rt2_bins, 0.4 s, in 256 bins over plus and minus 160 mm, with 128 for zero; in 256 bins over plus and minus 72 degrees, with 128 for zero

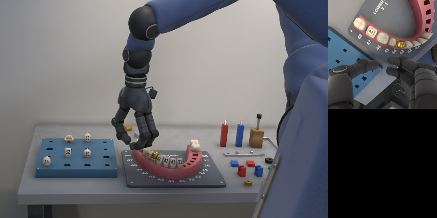R 562 -495 885, 0 0 -100, -89 45 0, 19, tips 0 -21 158, 15 20 160, -15 20 160. Base. Camera 94 777 1420, 27 -92 -30, -95 -31 7

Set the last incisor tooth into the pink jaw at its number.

0 213 141 128 128 128 122 223 128 128 128 128 128 128 128 128 128 128 128 128
